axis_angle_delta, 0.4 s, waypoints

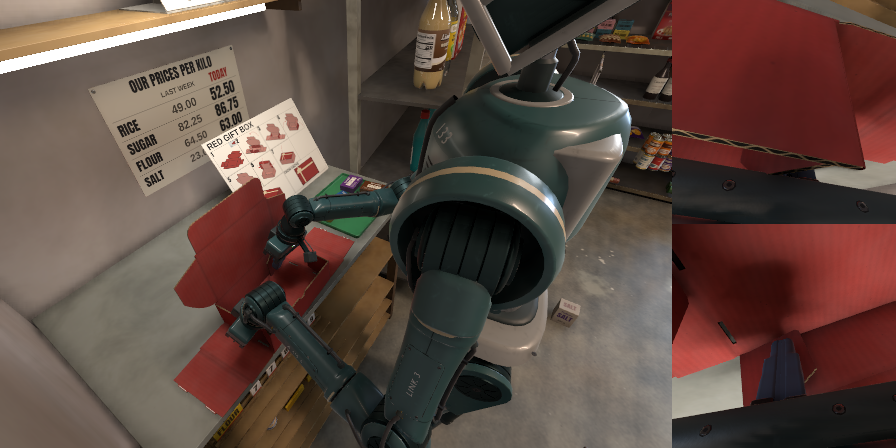R 494 77 42, 38 13 -92, 6 98 17, 0. L 459 266 21, 51 -1 -86, 2 100 0, 2. Base. Camera 51 514 698, 37 -65 -66, -89 -46 -5

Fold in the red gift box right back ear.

right position: -5.0 -2.3 4.7; rotation: 0.76 -0.57 0.32 0.2; gripper: 0.0
left position: -0.1 0.0 -0.9; rotation: 0.00 -0.85 -0.53 1.4; gripper: 0.0
base: 0.1 0.0 0.0
